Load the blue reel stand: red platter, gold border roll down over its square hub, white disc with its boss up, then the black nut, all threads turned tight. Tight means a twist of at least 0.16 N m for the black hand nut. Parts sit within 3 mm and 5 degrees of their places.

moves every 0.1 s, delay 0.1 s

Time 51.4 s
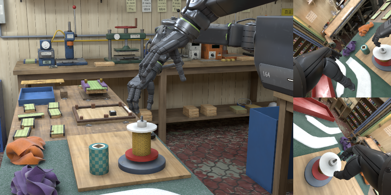C513 R501570521500600498432499426044t513511605i520568605m505568605r492534556l482533550e532519613 L514545470500600500600500507081t513510603i518411604m503410605r489410602l476412586e595486423

R507516549500489500500 L509522466500509500500
R507531549501488500500 L506515476500506500500
R507541547501488499500 L504507488
R507544547501488499500 L502502496
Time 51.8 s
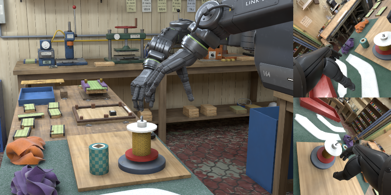C513 R503579539500600499444499417046t513510605i520568605m505568605r492534556l482533550e541523628 L517552460500600500600500497081t513510603i518411604m503410605r489410602l476412586e601493416

R507544547500488500500
R508542548500488500500
R508538549501488500500
R508533549501488500500
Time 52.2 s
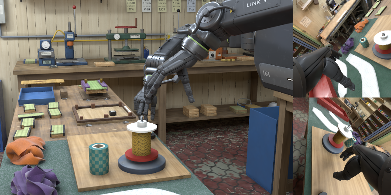C513 R505595556500600499457499410046t513510605i520568605m505568605r492534556l482533550e551527638 L517552460500600500600500497081t513510603i518411604m503410605r489410602l476412586e601493416

R507525543501490500500
R506517534501492501500
R504509523501495501500
R502504513500497500500
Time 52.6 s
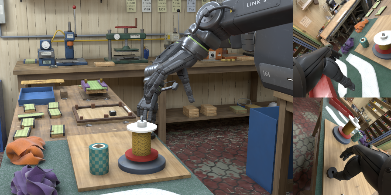C513 R507602570500600500467500406046t513510605i520568605m505568605r492534556l482533550e558528643 L517552460500600500600500498081t513510603i518411604m503410605r489410602l476412586e601493416

R501502506
R501500502
hold
hold
hold
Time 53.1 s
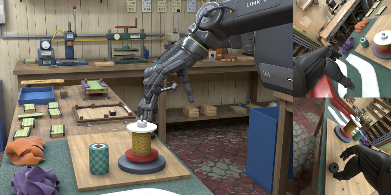C513 R507603571500600500468500405046t513510605i520568605m505568605r492534556l482533550e559528643 L517552460500600500600500498081t513510603i518411604m503410605r489410602l476412586e601493416

hold
hold
L502499499
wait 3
R501509500t500502500
R501519500501500501500i500499500m500499500
R501522500
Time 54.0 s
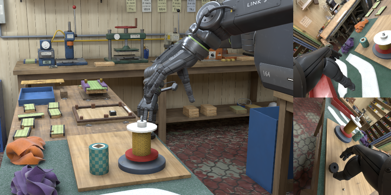C513 R507604571500600500468500405045t513511605i520568605m505568605r492534556l482533550e558529643 L517552460500600500600500498081t513510603i518411604m503410605r489410602l476412586e601493416

R501518500
R501511500
R502507499t500503500i500497500m500497500
R501504500500500500500t500505500i500495500m500495500
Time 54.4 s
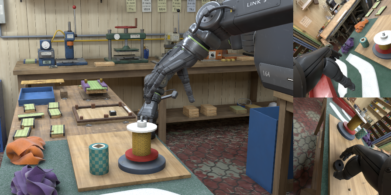C513 R507611571500600500468500405043t513512605i519568605m505567605r492534556l482533550e557531642 L517552460500600500600500498081t513510603i518411604m503410605r489410602l476412586e601493416

R501502500m500495500
Rt500505500i500495500m500495500
Rt500504500i500496500m500495500
Rt500504500i500496500m500495500
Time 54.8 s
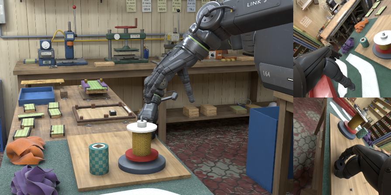C513 R507612571500600500468500405032t513517605i519562605m505561605r492534556l482533550e556531641 L517552460500600500600500498081t513510603i518411604m503410605r489410602l476412586e601493416

Rt500505500i500496500m500495500
Rt500500499m500500499
Rt500506499i500499500m500497499
Rt501516496i500495499m500493498r500500498l500500498
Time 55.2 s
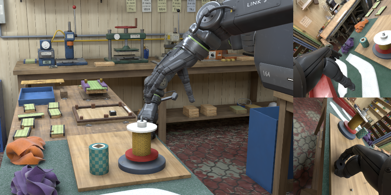C513 R507612571500600500468500405028t513518605i520559605m505559605r492534556l482533550e556531641 L517552460500600500600500498081t513510603i518411604m503410605r489410602l476412586e601493416

Rt502524493i499491498m499489497
Rt502524492i499489497m499489496r500500497l501500498
R501498499t502524492i498488496m499487495l501501498
R501491497500498500500i498487496r500500498
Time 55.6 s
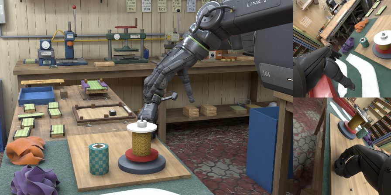C513 R507612571500600500468500405025t513521604i520559605m504558605r492534553l483533548e556531641 L517552460500600500600500498081t513510603i518411604m503410605r489410602l476412586e601493416

R500482493500496500500r500500498l500500498
R499474481500490500500i499488497r500500498l500500498e490493494
R497470470500484500500
R496467462500480500500m501489496r500500498l500500498
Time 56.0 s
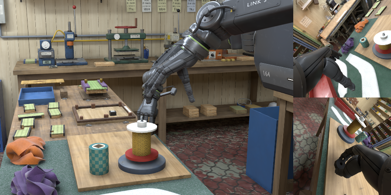C513 R507604566500600500478500402024t513521604i520559605m504557605r492534551l482534545e554529640 L517552460500600500600500498081t513510603i518411604m503410605r489410602l476412586e601493416

R496467460500478500500
R496466459500478500500
R496466459500478500500r500501498l500501499
R496466460500478500500
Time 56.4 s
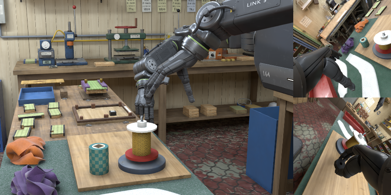C513 R505592551500600501506501400025t513521604i520559605m505557605r492534549l482534544e544528631 L517552460500600500600500498081t513510603i518411604m503410605r489410602l476412586e601493416

R496466460500478500500e471491465
R496468459500478500500e471491460
R495468457499478500500e472490457
R495470456499478500500
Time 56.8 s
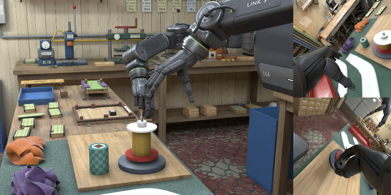C513 R503580536500600500533500406024t513521604i520559605m505557605r492535548l482534543e534524617 L517552460500600500600500498081t513510603i518411604m503410605r489410602l476412586e601493416

R496473456500478500500
R496476455500479501500
R496480457500480501500
R497487464500483501500
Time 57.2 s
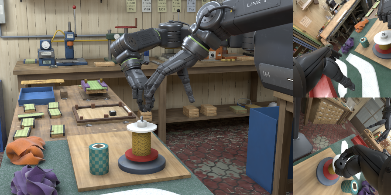C513 R501572520500600500558500418024t513521604i520559605m505557605r492535548l482534543e526522599 L517552460500600500600500498081t513510603i518411604m503410605r489410602l476412586e601493416

R498493472500488500500e492495460
R499498483500493500500e496493474
R500500491500496501500e498493484
R500501497e499497492
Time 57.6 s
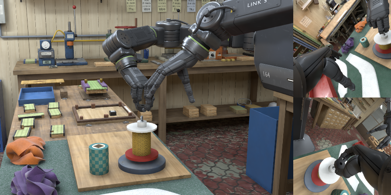C513 R500570512500600500567500426025t513521604i520559605m505557605r492535548l482534543e524520588 L517552459500600500600500498081t513510603i518411604m503410605r489410602l476412586e601493416

R501502500e500498497
Re499501497
R501500501
hold
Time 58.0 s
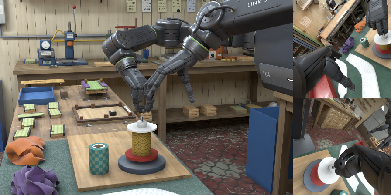C513 R500571512499600500568501426025t513521604i520559605m505557605r492535548l482534543e524520588 L517552460500600500600500498081t513510603i518411604m503410605r489410602l476412586e601493416

hold
hold
R500504501499500499500
R500508501499500498500
R500510501499500498500
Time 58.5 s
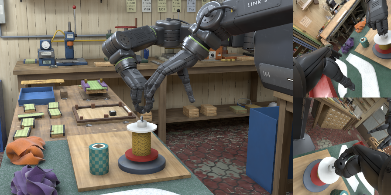C513 R499572512501600500567499426025t513521604i520559605m505557605r492535548l482534543e524521587 L517552460500600500600500498081t513510603i518411604m503410605r489410602l476412586e601493416

R500509501
R501509501
R501508501
R501505501
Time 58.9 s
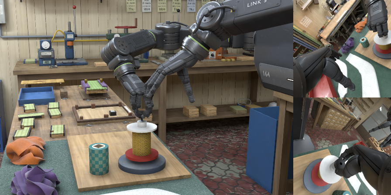C513 R499576512502600499567498426025t513521604i520559605m505557605r492535548l482534543e523523587 L517552460500600500600500498081t513510603i518411604m503410605r489410602l476412586e601493416

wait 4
R501500501
R501501501
hold
hold
R501500502500506501500t502520494i498490497m500490496r500501499l500501499
R501500502501514501500t501517495i499491498m500491497
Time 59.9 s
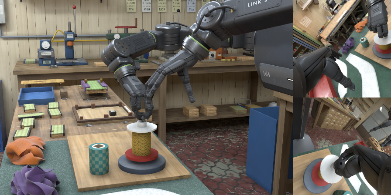C513 R499576512501600499566499425025t513521604i520559605m506558605r492535547l482535543e524524588 L517552459500600500600500498081t513510603i518411604m503410605r489410602l476412586e601493416

R501500502501532501500t501515496i499492498m500492497e505489526
R501501502501549501500
R501501503500559500500t502514496
R501501502499561500500t502515496i498491498e510464523
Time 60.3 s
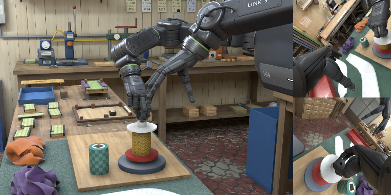C513 R499576512499600501520501402025t513521604i520559605m506558605r492536547l482535542e526518598 L517552460500600500600500498081t513510603i518411604m503410605r489410602l476412586e601493416

R501501502498557500500t502518495i498489498m499490497
R502500502498552500500t502522493i498488497m499488496e507460497
R503501502499550500500t502524492i498487496e503482497
R502501501500554500500t502523493
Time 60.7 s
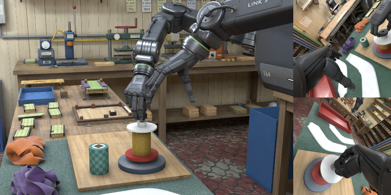C513 R499577512500600501454501411024t512521604i520559605m505558605r492536547l482535542e529505600 L517552459500600500600500498081t513510603i518411604m503410605r489410602l476412586e601493416

R501500501499560501500t503521493i499487497
R501500501499564501500
R501500500499565501500e492497456
R502501500500564501500t502519494i498489497m500490497e497480440
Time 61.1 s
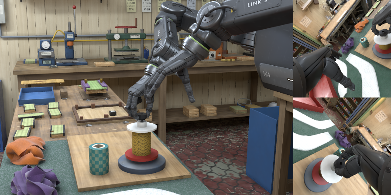C513 R500576513501600500405501467024t513521604i521558605m505557605r492536547l482535542e526506592 L517552460500600500600500498081t513510603i518411604m503410605r489410602l476412586e601493416

R502500500501559501500t502518495i498490497m500492497e505468433
R501500500501545501500t503517496i498491498m500492498e508472444
R501500500501527501500t502511498i499494499m500495499e508481463
R500500501501507501500t501503500i500499500m500499500
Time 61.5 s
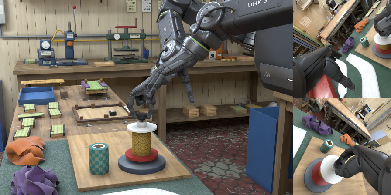C513 R500576512500600500403500525025t512520604i520558605m506558605r492536547l482535542e528496573 L517552459500600500600500498081t513510603i518411604m503410605r489410602l476412586e601493416

R500500501501488500500t501500500i500501500m500500499
R500500501500466500500t501499500i500502500m500501500
R501500501500449500500t500499500i500502500m500502500e497509547
R501500502500440500500t500498499i500503500m500502500e497520559
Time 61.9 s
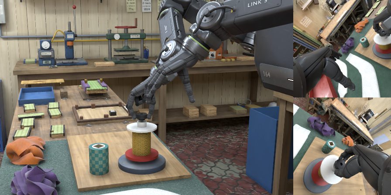C513 R499577512500600500400500492030t513517605i520560605m506560605r492536547l482535542e528495580 L517552459500600500600500498081t513510603i518411604m503410605r489410602l476412586e601493416

R501499502500437500500t500495499i500505500m500506500r500500501l500500501
R501499502499437500500r500499505l501498504e502521547
R501499502499439500500t500497500i500502500m500504500r500499504l500499503
R500499501498444500500l500498505e501516522
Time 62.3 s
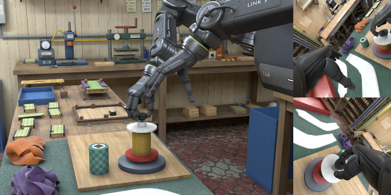C513 R500577513501600502435502424039t513513604i520565605m506565605r492535550l482534545e529502597 L517551460500600500600500498081t513510603i518411604m503410605r489410602l476412586e601493416

R498498499498449500500r500498503l500500503e497532517
R498498499498450500500e494549513
R499499500499446499500r500499503l500500501
R500499501499441499500t500502500i500499500m500499500r500501503l501499502
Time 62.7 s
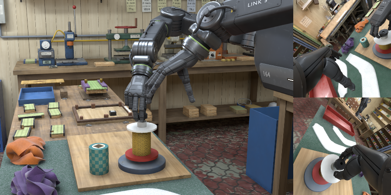C513 R499577513499600502494502400039t513513604i520565605m505565605r492533553l482534548e527515602 L517552460500600500600500498081t513510603i518411604m503410605r489410602l476412586e601493416

R502499500498438499500t500507500i499497500m500497500r500501501l501499501
R502498499498442499500t500503500i500497500r500501501l500500501e490522460
R502499499499457499500t500508499i499496499m500496499
R502498499500476499500t501515497i499492499m500493498r500500498l500500498
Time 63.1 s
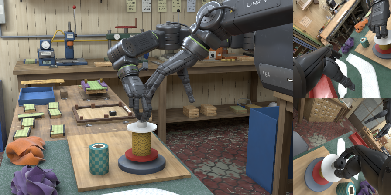C513 R499577512500600499559499420032t513518604i520563605m505562605r492534555l482533550e524524591 L517552459500600500600500498081t513510603i518411604m503410605r489410602l476412586e601493416

R502499500500496500500t502524492i499488497m499489496l501500498
R502499501500515500500t503526490i499486497m499488496
R502499502500536501500t503529489i499484496m499487496r500500498l501500498e506491529
R502499501500552500500t504529488i498482495m500486495r500500498 L502499501
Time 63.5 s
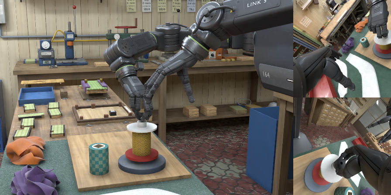C513 R499577512500600500550500413024t512523603i520560605m504559604r492534553l483533547e524524593 L517552460500600500600500497081t513510603i518411604m503410605r489410602l476412586e601493416

R502499501500560500500i498481495m500485495r500500498l500500498e510471533
R502500501499561500500t505527489i498482496m500487496r500500498l500500498
R502500501499557500500t505525490i498484496m500488496r500500498
R503500501499553500500t505522492i497486496m500490497r500500498l500500498e504477501
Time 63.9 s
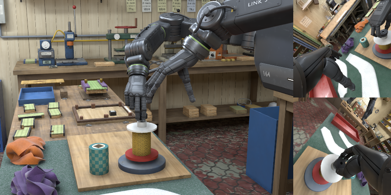C513 R499577513500600501478501402023t511523604i521559605m504558604r492533550l483533545e528512602 L517551460500600500600500498081t513510603i518411604m503410605r489410602l476412586e601493416

R503500501499554500500t504518495i497489497m501493498r499500498
R502500500499559501500t504514496i498491497m501494498r499501498l500501499
R501500500499563501500t504512497i498491498m501495499
R501500499499565501500t503511497m500495499
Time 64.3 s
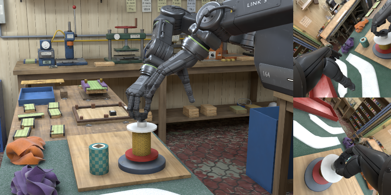C513 R500577513501600500420501440024t512522604i521560605m505558605r491534548l482534544e527509599 L517552460500600500600500498081t513510603i518411604m503410605r489410602l476412586e601493416

R501500499500565501500t503515496i498490498m500494499r500501499l500501499e492491449
R501500499500564501500t503520494i498488497m500493498e499471435
R501499499501553502500t504523492i498487497m500492497r500501499e505464438
R501499500501536502500t504521493i498489497e507472453
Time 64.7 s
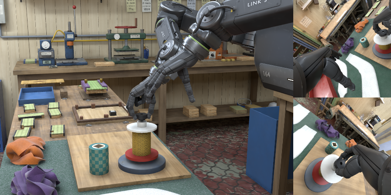C513 R500577513501600499401501513024t512521604i520559605m505557605r492535547l482535543e526502580 L517552460500600500600500498081t513510603i518411604m503410605r489410602l476412586e601493416

R500499500501516501500t502509498i499495499m500497499e507480473
R500499501501499501500t501499500i500501500m500500501
R499499501500477500500t501499500m500501500e503491513
R500500501500456500500t501499500i500502500m500502500
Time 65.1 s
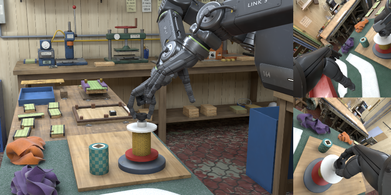C513 R500577512500600500401500517028t512519604i520560605m505558605r492535547l482535543e528497575 L517552459500600500600500498081t513510603i518411604m503410605r489410602l476412586e601493416

R500500501500443500500t500499500i500502500m500502500e500507550
R501500502500438500500t500497500i500504500m500504500e500517556
R500499502499437500500t500495500i500504500m500505500r500498502l501498502e501523553
R500499502499437500500t500495500r500499505l500498505e503517541
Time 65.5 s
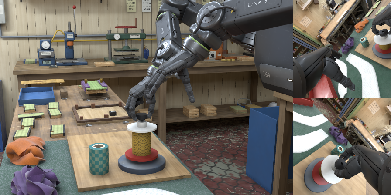C513 R500577512501600501416501446035t512516604i520564605m505563605r492535547l482534543e528500593 L517552460500600500600500498081t513510603i518411604m503410605r489410602l476412586e601493416

R500499502499441500500t500497500i500501500l500499504
R499498500498447501500t500499500r500500503l500500502e499522517
R498497498498451501500r500500502l500500503e495541514
R499498499499448500500l500500502
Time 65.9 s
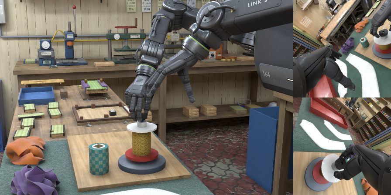C513 R499577512499600501469501405039t512513604i520565605m505565605r492534552l482533547e528508601 L517552459500600500600500498081t513510603i518411604m503410605r489410602l476412586e601493416

R500499501499443499500t500502500i500499500m500499500r500500503l500500503
R501499501498439498500t500504500i500498500m500498500
R502499500498438499500t500501500i500499500m500499500r500500502
R502499499498449499500t500503500i500498500m500499500
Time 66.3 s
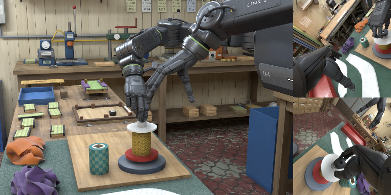C513 R499577513500600500541500409036t512515604i520564605m505564605r492534555l482533550e525523596 L517552460500600500600500498081t513510603i518411604m503410605r489410602l476412586e601493416

R502499499499465499500t501513498i499493499m500494499r500500499l501500498e495508469
R502500500500482500500t502523494i499488498m500489497r500500497
Rt500498500i500499500m501500500r500500501l501500500
Ri500501500m500502501l500500501
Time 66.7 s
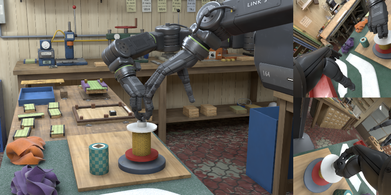C513 R499577512500600499567499426027t513521604i520561605m505560605r492534554l482533549e524525588 L517552459500600500600500498081t513510603i518411604m503410605r489410602l476412586e601493416

Rt500493501r500500502
Rt500496501i500501500m500501501
Rt500501500i500499500m500499500
R501499500500504500500t500506500i500496500m500494500
